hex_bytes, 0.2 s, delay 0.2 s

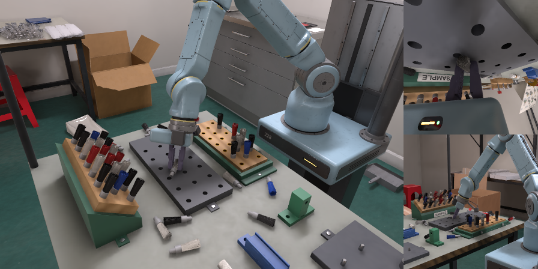R -46 472 599, -9 90 -42, 98 1 -19, 13. Base. Camera 1307, 2 53 85, 100 -3 0

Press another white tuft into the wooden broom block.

7BE81F6E07F488B843FFF800800800
